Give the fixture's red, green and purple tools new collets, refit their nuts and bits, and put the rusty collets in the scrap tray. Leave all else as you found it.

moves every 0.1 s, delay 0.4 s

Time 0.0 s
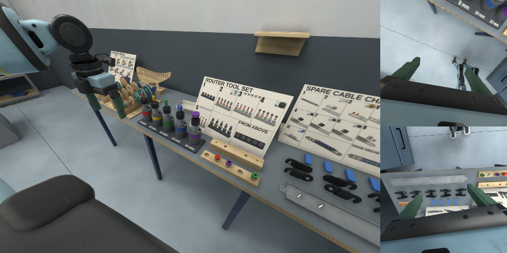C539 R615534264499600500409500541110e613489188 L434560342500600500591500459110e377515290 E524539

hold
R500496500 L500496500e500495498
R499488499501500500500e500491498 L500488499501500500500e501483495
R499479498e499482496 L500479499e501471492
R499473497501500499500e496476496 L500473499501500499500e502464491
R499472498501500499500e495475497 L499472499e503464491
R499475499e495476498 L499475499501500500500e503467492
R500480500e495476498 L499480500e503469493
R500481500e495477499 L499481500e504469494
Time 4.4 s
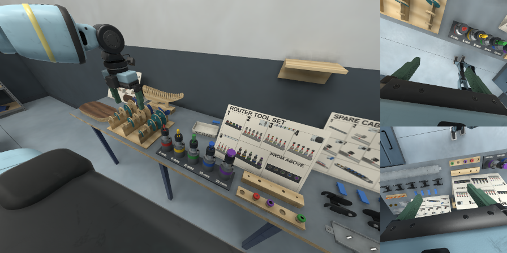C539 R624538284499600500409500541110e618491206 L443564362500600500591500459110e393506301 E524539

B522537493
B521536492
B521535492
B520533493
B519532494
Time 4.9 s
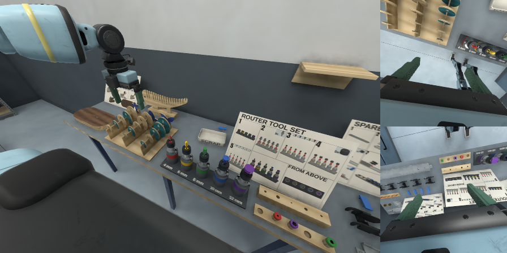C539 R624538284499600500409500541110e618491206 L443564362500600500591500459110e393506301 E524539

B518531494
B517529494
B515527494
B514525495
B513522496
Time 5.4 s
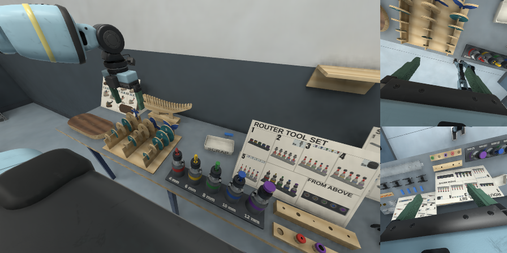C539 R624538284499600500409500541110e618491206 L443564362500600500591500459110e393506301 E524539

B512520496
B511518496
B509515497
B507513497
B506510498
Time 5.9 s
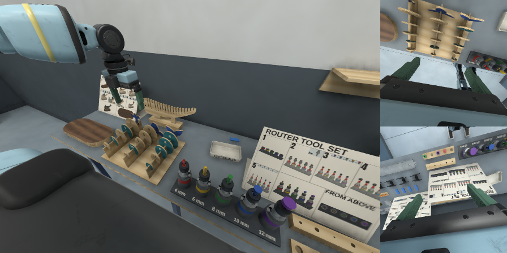C540 R624538284500600500409500541110e618491207 L443564362500600500591500459110e393506302 E524539

B505508498
B503505499
hold
hold
hold
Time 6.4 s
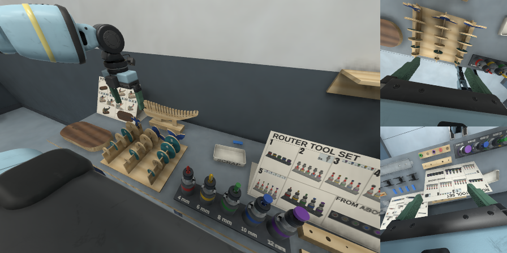C539 R624538284500600500409500541110e617491207 L443564362500600500591500459110e392506303 E524539

hold
hold
E499500
E486498
E458495
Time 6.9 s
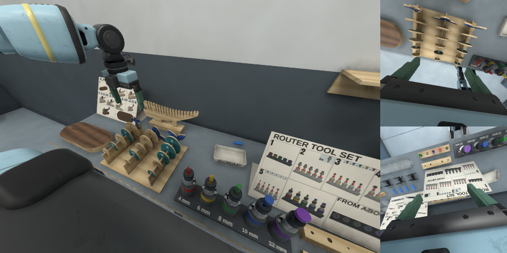C539 R624538284499600500409500541110e617491208 L443564362500600500591500459110e392506304 E524539

E425492
E400490
E393489
E407490
E438493
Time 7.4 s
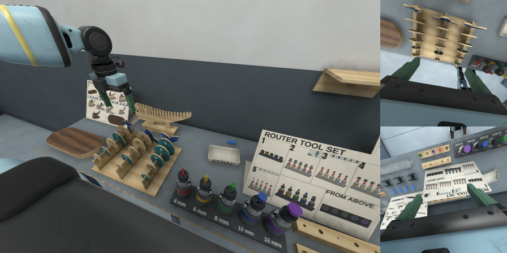C539 R618538296500600500405500532110e618491219 L430565355500600500595500468110e385506292 E519539

hold
hold
hold
hold
hold
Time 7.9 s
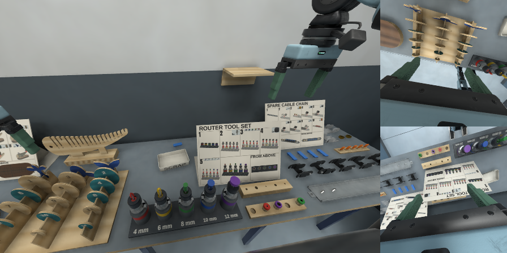C536 R574539342500600500401500485110e610492274 L380566308500600500599500515110e369507231 E491536

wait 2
R501500499
R504500498500502500500
R510500495501505501500
R515500491502507501500
R519501488502510502500
R521503485501512503500
R521505483501513503500
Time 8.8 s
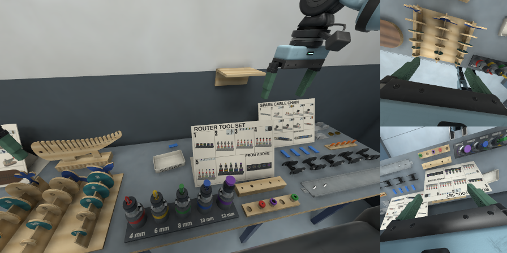C536 R572539343500600500401500483110e609492276 L378566305500600500598500518110e369507228 E490536

R521508481502513504500
R519511479502514505500e526517474
R516514477501514506500e525520475
R510516477500513507500
R504519479500512508500
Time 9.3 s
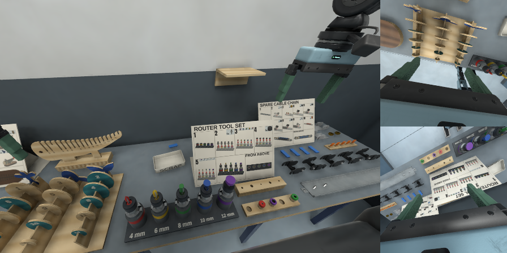C536 R582541336496600503400496503110e620496267 L378566305500600500598500518110e369507228 E490536

R498520481500511508500
R493520481500509508500
R488519482500507508500
R484517485499506507500e512531499
R482515487499504506500
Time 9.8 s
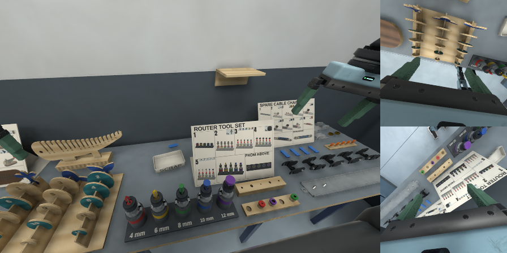C536 R588549324485598508405483528110e635510254 L378566305500600500598500518110e369507228 E490535

R481513488500503506500e507527503
R482510489500502506500e506525503
R484508491500501504500e503520507
R487506493500500503500e502514505
R490504495500500502500e501509504
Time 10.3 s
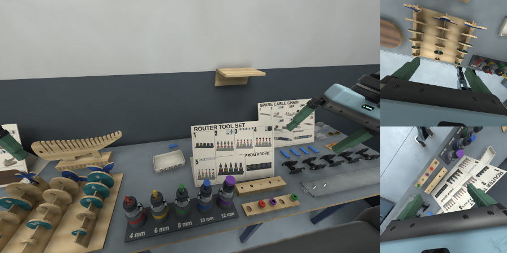C536 R581559315472595511413470540110e643527251 L378566305500600500598500518110e369507228 E490535

R494502497500500501500e501507503
Re500503502
hold
hold
hold
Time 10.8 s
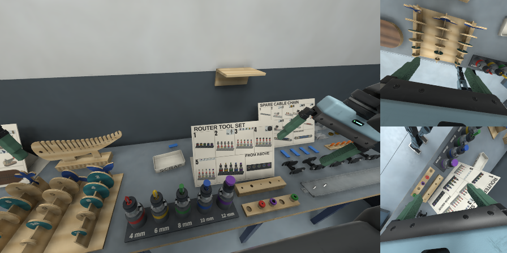C536 R573563310465593512417464542110e645537253 L378566305500600500598500518110e369507228 E490536

R500501500500501501500
R499502501499501502500
R498503501498502502500e500508505
R497505502497503502500e501509505
R496505502497504503500e500509505
R495506502497504504500e499513506
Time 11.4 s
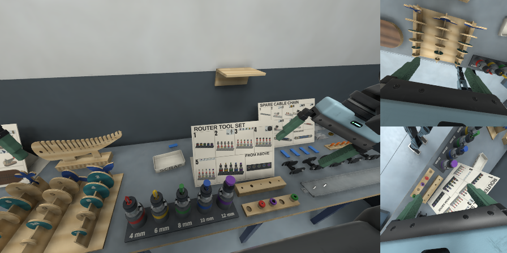C536 R572563310465593512417463542110e645538253 L378566305500600500598500518110e369507228 E490536

R493508502496504504500e499514511
R491508503495505504500
R488510504494505504500e496516516
R486507504494504503500e495515519
R483509503493504503500e494513520
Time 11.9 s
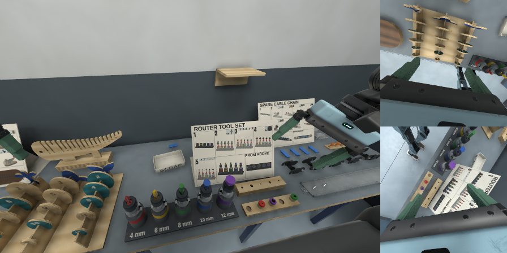C536 R570566312460591510422461549110e645543257 L378566306500600500598500518110e369507229 E490536

R481508503494504502500e492512522
R479510503493503501500e490510525
R478508503493503499500e489506526
R477506502494503498500e487501526
R477507501495502496500e486499527
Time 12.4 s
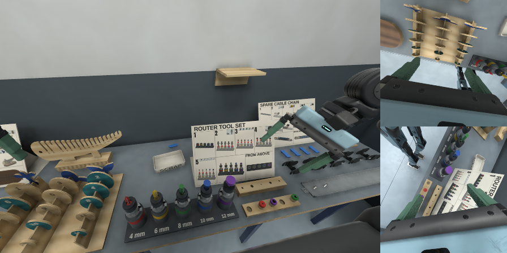C536 R563570313455589503429462559110e643551265 L378565305500600500598500518110e369507228 E490536

R478507500495502495500e485495527
R479506500496503494500e483490526
R481505500497503492500e484488524
R484504500498503491500e483485522
R486505500499503491500e483483520
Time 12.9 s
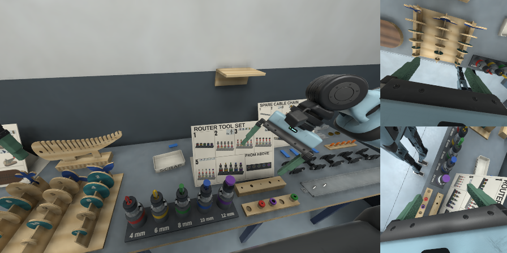C536 R551575314458591495431472567110e636554280 L378566305500600500598500518110e369507228 E490535

R488505501500504490500e484481518
R491504502501504490500e484480515
R494502502502504490500e485480512
R497502502502504491500e487480509
R499503502502504491500e488481507
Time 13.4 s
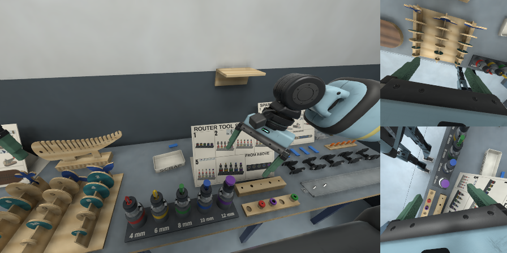C536 R541578314472596492432487572110e627546293 L378566305500600500598500518110e369507228 E490535

R500502503502504492500e489483505
R500500503503504493500
R501501502502503495500e492488503
R501501502501502496500
R501500501501502497500
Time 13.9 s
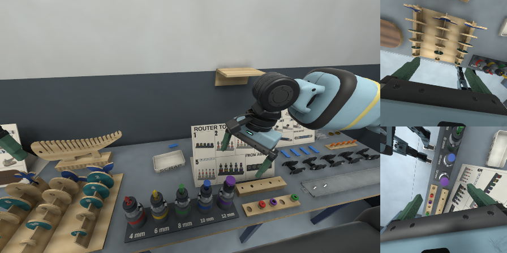C536 R538580315490599496437497577110e619536299 L378566305500600500598500518110e369507228 E490536

hold
R500500500
hold
hold
hold
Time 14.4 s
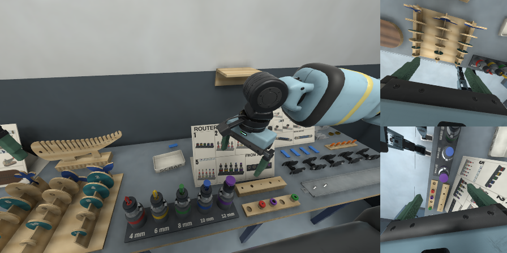C536 R538580316500600500441500581110e615530301 L378566305500600500598500518110e369507228 E490536

L499500499
L497500497500499500500
L495501496501497499500
L494501494501496499500
L492502492501495499500e498501490
L491503491501494498500e497503488
L490504489501494498500
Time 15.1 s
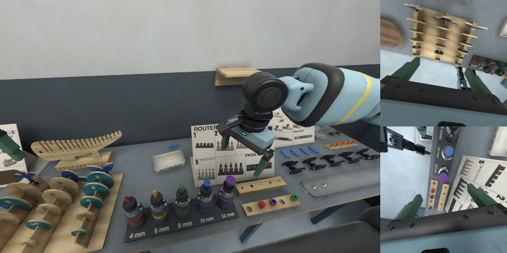C536 R538580316500600500441500581110e615530301 L377566304500600500598500519110e369507227 E490536

L489505487501493498500
L489506487501492497500e494510484
L490509486501492496500e494511484
L492510486501492496500e493515483
L494512486501491495500e493517483
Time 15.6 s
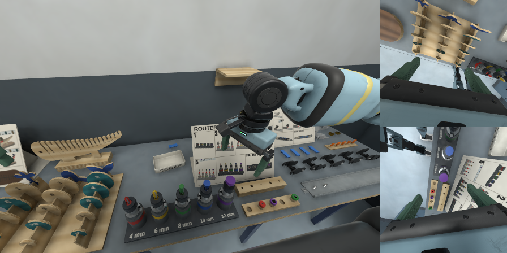C536 R538580316500600500441500581110e615530301 L372567299503600502595496529110e367510221 E490536

L495515487501491494500e493519484
L498517489501492494500
L502519490501493493500
L505520493500493492500
L509521496500494492500e493529494
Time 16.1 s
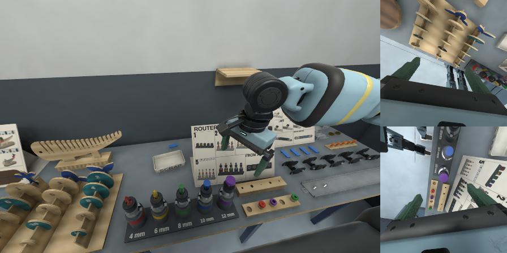C536 R538580316500600500441500581110e615530301 L367573291511599506589488545110e363518211 E490536

L514522498500495492500e493533496
L518521501500496491500e495532500
L523521505500497491500e497530503
L528520508500499492500e495530508
L531516511500500492500e497530512
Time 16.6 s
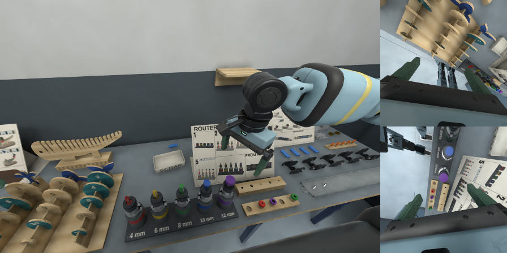C536 R538580317500600500441500581110e615530301 L369584287524597510579475556110e359532205 E490536

Re501502501 L535515512499502492500e498530517
L538512514499503493500e499526521
Re500495498 L544508517500504495500e501524526
L545508516499505496500e502521529
L544502514500506497500e503515530
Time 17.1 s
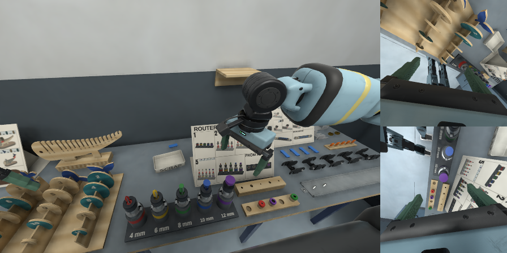C536 R538580316500600500441500581110e615530301 L384595291539591510572463559110e356549208 E490535

L544502513499507498500e504511533
L544499512500508499500e505507534
L543496510501508501500e507502534
L541497507500508502500e508499535
L539494505500508504500e509494535
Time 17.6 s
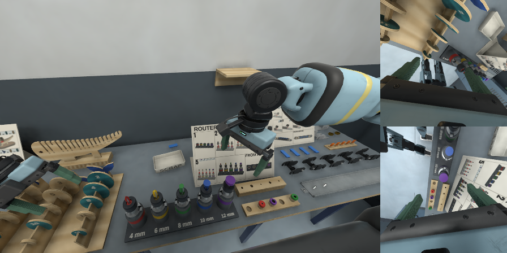C536 R538580316500600500441500581110e615529301 L407598298547588505573458553110e357561222 E490535

L536495503500508505500e510491534
L532494502501508506500e511487531
L529496500501508507500e512484530
L526496498501507508500e512482528
L522497498502506509500e512481525
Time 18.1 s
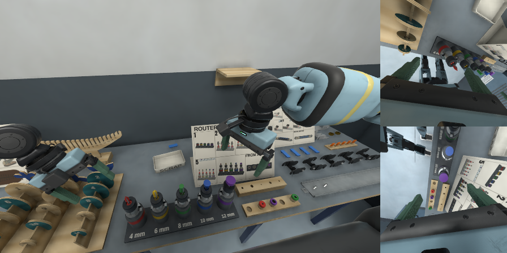C536 R538580316500600500441500581110e615529301 L430596303544590497583461541110e361562242 E490536

L518497498502505509500e513480522
L515497497502505509500e513479519
L511498497502504509500e512479517
L509498497502503508500e511480514
L507498498502503508500e511481512
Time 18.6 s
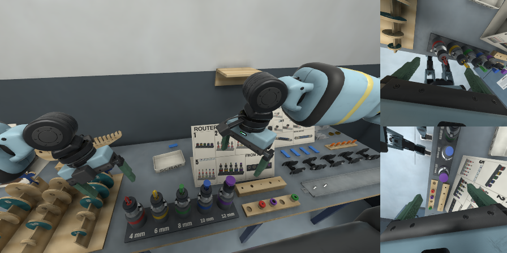C536 R538580316500600500441500581110e615529301 L445594302529596494592474528110e368553258 E490536

L504498499502503508500e511481510
L503500498502502507500e510483509
L502499498502502506500
L501499499502501506500e507486505
L500499500502501505500
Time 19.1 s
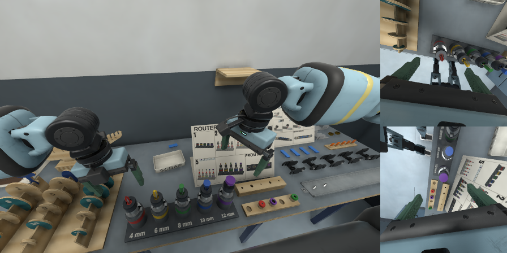C536 R538580316500600500441500581110e615529301 L450593301513599496597488521110e375542268 E490536

L500499499501501503500
L500500499500500502500e503494502
hold
L500500500500500501500
hold
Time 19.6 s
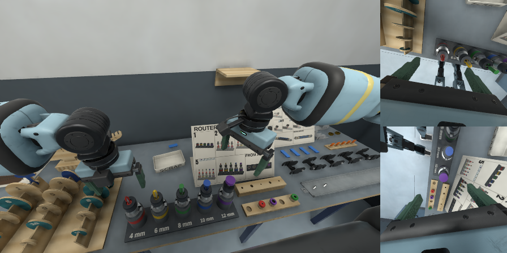C536 R538580316500600500441500581110e615529301 L451593301502600500598498518110e379534271 E490535

hold
L500510498500500500460
L501520497500500500460
L501527497500500500460
L500530497500500499460
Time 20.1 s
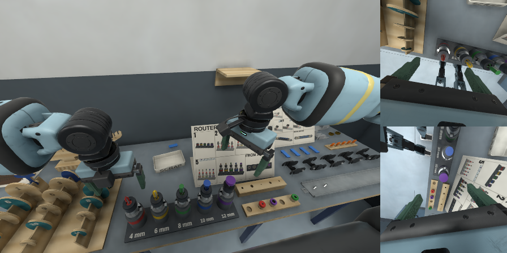C536 R538580316500600500441500581110e615529301 L451593300500600500598500518110e380532272 E490536

L500527498500500499460
L500521500501500500471
L500512501
L500504500
hold
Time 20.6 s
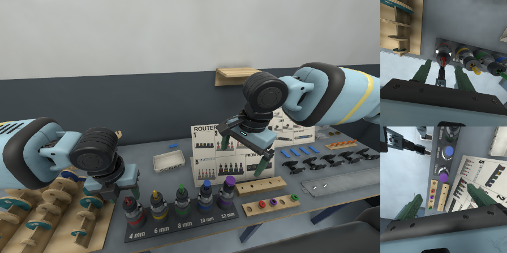C536 R538580316500600500441500581110e615529300 L451606298500600499598500518051e380538273 E490536

L500499500500500500470
hold
L500500500
hold
L500499500
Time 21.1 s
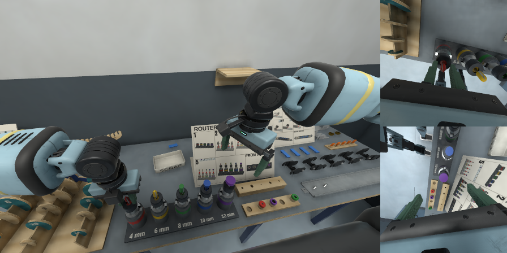C536 R538580316500600500441500581110e615529301 L451610299500600500598500518023e380542274 E490536

L500491500
L501482500e501487498
L501476500
L500474500
L500476500
L500480500
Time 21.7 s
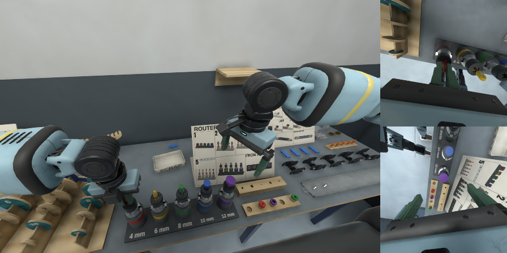C536 R538580316500600500441500581110e615529300 L451608298500600500598500518011e380541273 E490536

L500488500
hold
hold
L500500500
R498500500500499500460 L498499500
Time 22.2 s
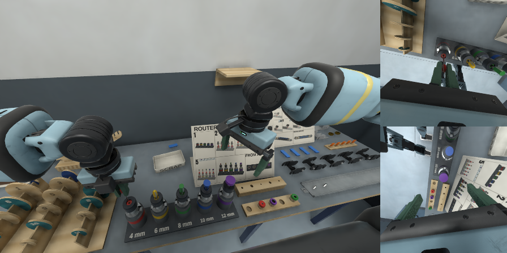C536 R538580316500600500441500581110e615529301 L451595299500600500598500518011e380534272 E490536

R489502498500498500460 L488498498
R478506496500497500460 L475497496
R464509493501495500472 L461495493
R454511491501493500500 L451493491
R450512491500492500500 L447493490499500500500e471505452
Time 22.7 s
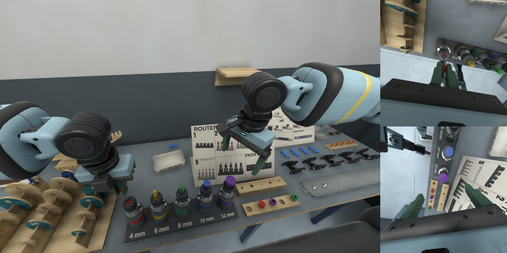C536 R537580316500600500440500580093e614529301 L450594299500600500598500518011e379533271 E490536

R450513491500492500500 L447493490e476505452
R451513491500492500500 L448493491
R451513491500492500500e449500513 L448493490
R450512491500492501500e449501510 L447492490
R450512491500492501500e449504507 L449492491
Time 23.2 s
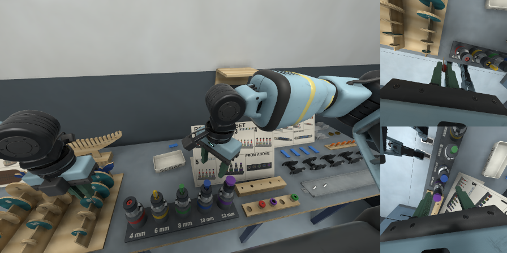C536 R515586312500600500431500573058e596528312 L426591294501600500598499518011e366536252 E490536

R451514491500492500500 L459495492
R451512491501492501500 L470495495
R451512491501492501500 L484498498
R451512492500492500500
R451514492500491500500e452510490
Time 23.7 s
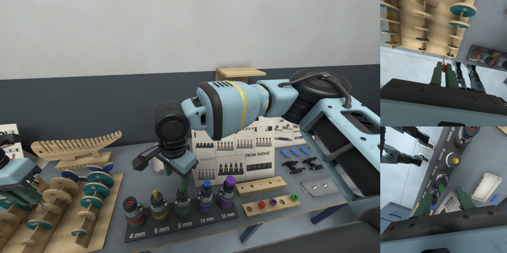C536 R488593306500600500421501561058e567529319 L398587289501600500598499518011e357542227 E490536

R454515492501492501500e456510487
R464515494501493501500e467511489
R477514496500495501500
R489509499500497501500
R497502500
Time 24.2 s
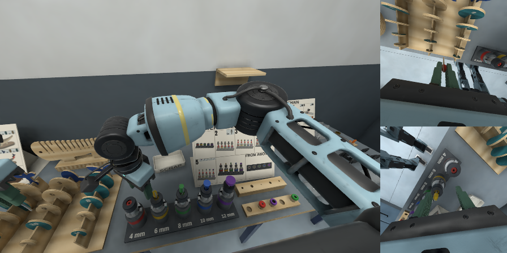C536 R460601300501600500412501548058e538534316 L392586288500600500598500518011e357544221 E490536

hold
hold
R499507500500507500500
R498513499500513500500
R498515499500515500500
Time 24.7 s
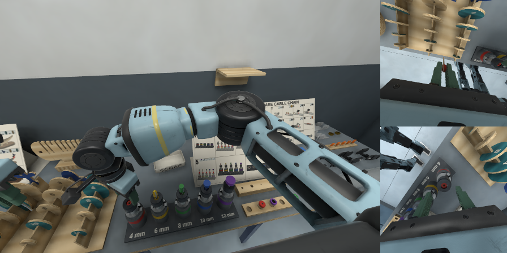C536 R451605299500600500409499542058e527539312 L392586288500600500598500518011e356544221 E490536

R498515499500515500500
R498513499500516500500
R499511499500516500500
R500510500500516500500
R500510500500516500500e499501499
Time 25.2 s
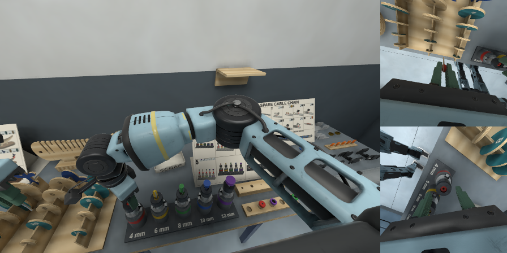C536 R450611299500600500419499558058e526541312 L392586288500600500598500518011e357544221 E490536

R500510500500515500500
R500509500500513500500
R500506500500508500500
hold
hold
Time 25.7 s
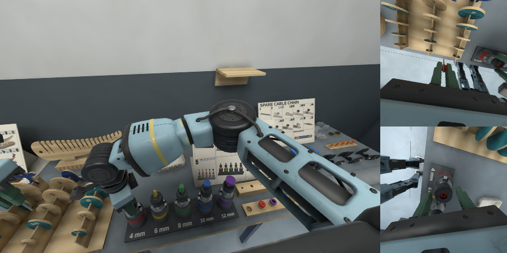C536 R450617298500600500440500580058e525544312 L392586288500600500598500518011e356544221 E490536

R500499500500500500460
R500499500500500500460
R500500500500500500460
R500500500500500501460
R500500500500496500490
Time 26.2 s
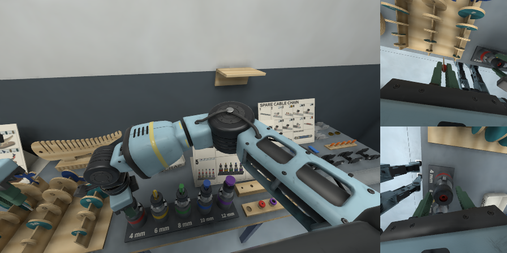C536 R450619298500600500448500586058e524545312 L392586288500600500598500518011e356544222 E490536

R500500500500477500490
R500500500500457500490e501502501
R500500501500448500500
R500500500500446500500
R500500500500445500500e500502500
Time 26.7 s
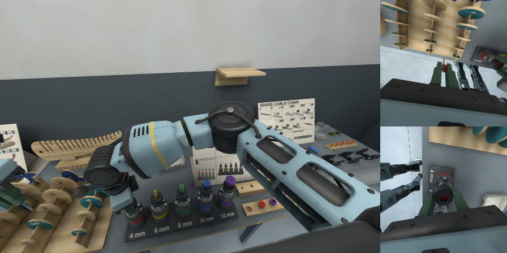C536 R450619298500600500442500582041e525545312 L392586288500600500598500518011e356544222 E490536

R500500500500446500500
R500500500500446500500
R500500500500446499500e500501500
R500500500501446499500
R500500500501447500500
